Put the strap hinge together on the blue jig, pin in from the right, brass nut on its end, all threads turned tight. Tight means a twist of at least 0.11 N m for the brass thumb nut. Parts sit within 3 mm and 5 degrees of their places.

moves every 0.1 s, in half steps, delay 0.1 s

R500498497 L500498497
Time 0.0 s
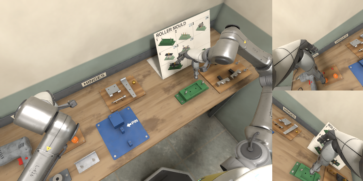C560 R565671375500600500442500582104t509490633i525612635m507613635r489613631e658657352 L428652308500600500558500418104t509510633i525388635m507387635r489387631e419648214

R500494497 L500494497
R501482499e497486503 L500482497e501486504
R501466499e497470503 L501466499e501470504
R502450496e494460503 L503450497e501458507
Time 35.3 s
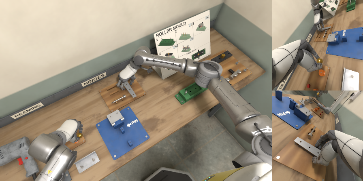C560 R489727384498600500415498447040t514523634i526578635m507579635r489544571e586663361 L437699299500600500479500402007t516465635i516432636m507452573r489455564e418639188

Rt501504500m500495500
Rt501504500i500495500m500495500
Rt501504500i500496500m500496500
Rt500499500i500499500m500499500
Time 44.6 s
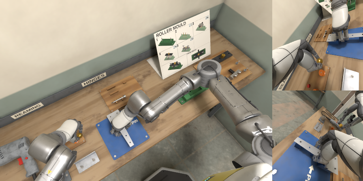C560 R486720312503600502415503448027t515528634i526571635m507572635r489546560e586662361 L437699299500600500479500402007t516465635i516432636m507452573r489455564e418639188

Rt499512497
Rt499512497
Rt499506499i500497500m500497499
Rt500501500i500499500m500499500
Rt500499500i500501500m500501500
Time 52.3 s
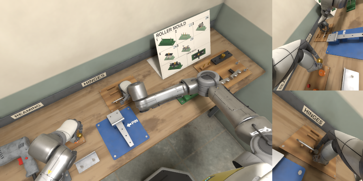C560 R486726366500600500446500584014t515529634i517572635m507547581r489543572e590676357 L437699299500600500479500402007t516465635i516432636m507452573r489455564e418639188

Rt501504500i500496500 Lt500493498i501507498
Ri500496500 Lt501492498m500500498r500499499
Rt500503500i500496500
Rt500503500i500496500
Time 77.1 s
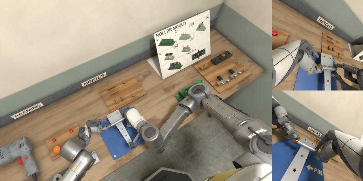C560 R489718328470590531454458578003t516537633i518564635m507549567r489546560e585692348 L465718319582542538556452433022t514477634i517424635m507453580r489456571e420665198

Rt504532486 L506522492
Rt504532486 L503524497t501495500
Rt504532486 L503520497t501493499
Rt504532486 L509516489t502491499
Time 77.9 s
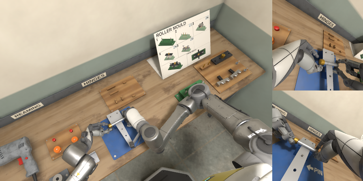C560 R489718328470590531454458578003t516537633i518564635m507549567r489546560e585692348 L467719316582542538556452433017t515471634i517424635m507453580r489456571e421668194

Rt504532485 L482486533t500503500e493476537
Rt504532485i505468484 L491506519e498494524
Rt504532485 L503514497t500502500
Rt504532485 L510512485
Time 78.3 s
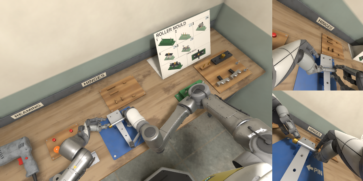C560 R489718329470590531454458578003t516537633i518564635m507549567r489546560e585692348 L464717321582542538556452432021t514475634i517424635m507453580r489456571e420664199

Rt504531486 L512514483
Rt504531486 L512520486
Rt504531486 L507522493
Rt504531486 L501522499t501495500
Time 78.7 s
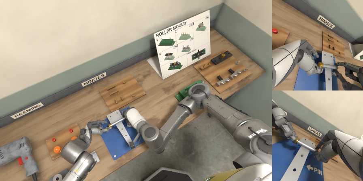C560 R489718328470590531454458578003t516537633i518564635m507549567r489546560e585692348 L466720318582542538556451433025t514479634i517424635m507453580r489456571e420666197

Rt504531486 L503518497t501493499
Rt504531486 L509516489t502491499
Rt504532486 L510510485t502491499
Rt504531486 Lt501493499
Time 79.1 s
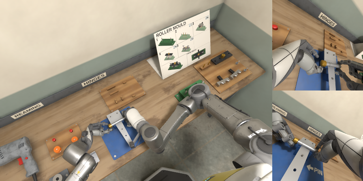C560 R489718328470590531454458578003t516537633i518564635m507549567r489546560e585692348 L466724317582542538556452433020t514474634i517424635m507453580r489456571e421669196

Rt504531486 Lt500501500
Rt504531486
Rt504532486 Lt499504501
Rt505532486
Rt505532486 L504494499
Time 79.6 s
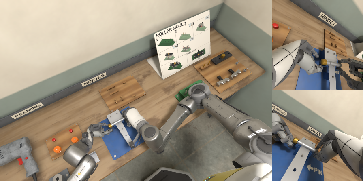C560 R489718328470590531454458578003t516537633i518564635m507549567r489546560e585692348 L467724316582542538556452433020t514474634i517424635m507453580r489456571e422670195

Rt505532485 L506474497
Rt505532485 L503454500
Rt505532485 L492456518
Rt505532485 L483474535
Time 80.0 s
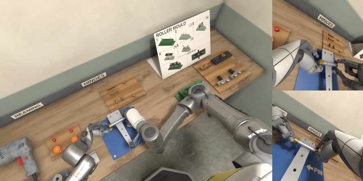C560 R489718328470590531454458578003t516537633i518564635m507549567r489546560e585692348 L466718316582542538556452433021t514475634i517424635m507453580r489456571e421667194

Rt505531486 L488496528
Rt505531486 L498512507
Rt505532486 L507514490
Rt505531486 L512512483
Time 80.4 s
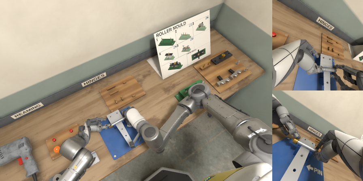C560 R489718328470590531454458578003t516537633i518564635m507549567r489546560e585692348 L464718321583542538556452432022t514476635i517424635m507453580r489456571e420665199

Rt505531486 L512518483
Rt505531486 L509522489t501497499
Rt505531486 L504522496t501495499
Rt505532486 L501520499t501493499
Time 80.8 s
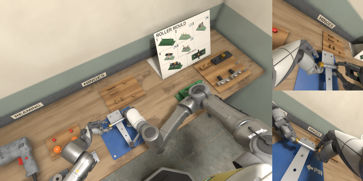C560 R489718328470590531454458578003t516537633i518564635m507549567r489546560e585692348 L466721318583542538556451433025t514479635i517424635m507453580r489456571e421667197

Rt505532486 L504518493
Rt505532486 L509510486t502491499
Rt505532485 L512482486t502492499e497488491
Rt505532485 L506456495t501495499
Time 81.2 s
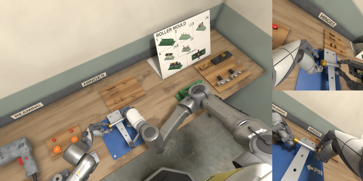C560 R489718328470590531454458578003t516537633i518564635m507549567r489546560e585692348 L467724317582542538556452433019t515473634i517424635m507453580r489456571e422670195

Rt505532485 L492456515t500499500
Rt505532485 L482474533t500501500
Rt505531486 L486496526t500503501
L497512508t500503500
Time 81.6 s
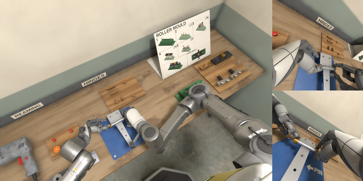C560 R489718328470590531454458578003t516537633i518564635m507549567r489546560e585692348 L464717320582542538556452433018t515472634i517424635m507453580r489456571e420664198

L509514492t500502500
L513514482
L512518483
L507522490t500498500
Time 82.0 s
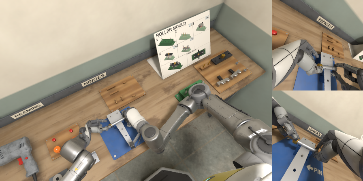C560 R489718328470590531454458578003t516537633i518564635m507549567r489546560e585691348 L465718319582542538556452433023t514477634i517424635m507453580r489456571e420665198

L504522496t501496500
L501520499t501494500
L504518493t501492500
L510510485t502491499
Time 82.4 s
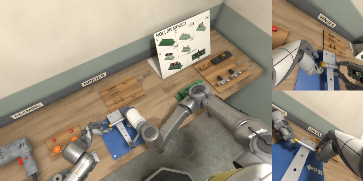C560 R489718328470590531454458578003t516537633i518564635m507549567r489546560e585692348 L466723318582542538556452433026t513480635i517424635m507453580r489456571e421668197

L512482486t502491499
L506454495
L492456515t500501500
L483474535
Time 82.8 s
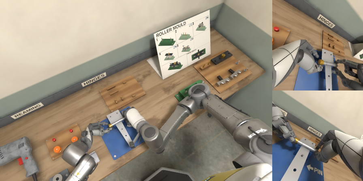C560 R489718328470590531454458578003t516537633i518564635m507549567r489546560e585692348 L467718317582542538556452433017t515471634i517424635m507453580r489456571e421668194

L488498528t500503500
L497512508t500502500e500500514
L507512490e500502500
L511514482e503512492
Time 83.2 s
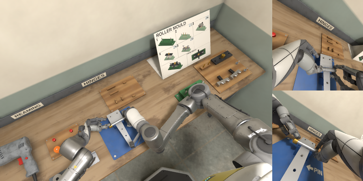C560 R489718328470590531454458578003t516537633i518564635m507549567r489546560e585691348 L464718321583542538556452432022t514476634i517424635m507453580r489456571e420665199

L512518483e505518490
L509522489
L504522496t501495500
L501522499
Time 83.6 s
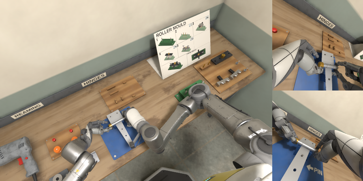C560 R489718328470590531454458578003t516537633i518564635m507549567r489546560e585692348 L466721318582542538556451433025t514480634i517424635m507453580r489456571e421667197

L504518493t501492500
L510510485t502490499
L510480485t502491499
L506454495t501496499
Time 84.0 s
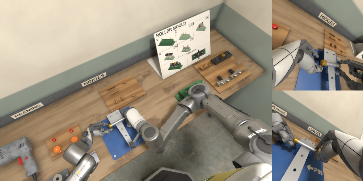C560 R489718328470590531454458578003t516537633i518564635m507549567r489546560e585692348 L467724317582542538556452433019t515473634i517424635m507453580r489456571e422670196

L492456515t500501500
L482474533t500502500
L485498528t500503500
L497512508t500502500
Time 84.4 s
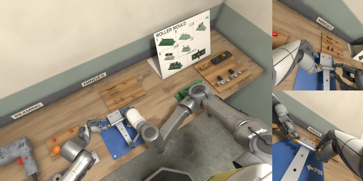C560 R489718328470590531454458578003t516537633i518564635m507549567r489546560e585692348 L464717321582542538556452432018t515473634i517424635m507453580r489456571e420665198

L507514490t500501500
L512514483
L512518483
L509526486
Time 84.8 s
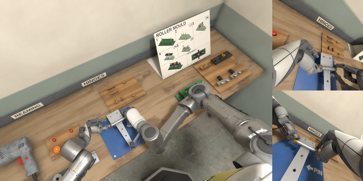C560 R489718328469590531454458578003t516537633i518564635m507549567r489546560e585691348 L465718320583541538556452432020t515474634i517424635m507453580r489456571e420665198

L506532492t500500501
L503534494
L507524493t501493500
L510514485t502490499
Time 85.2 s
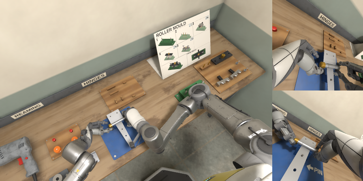C560 R489718328470590531454458578003t516537633i518564635m507549567r489546560e585692348 L466723318583542538556451433027t513482635i517424635m507453580r489456571e421668197

L510506488t502491499
L507500493t501496499
Lt500501500
hold
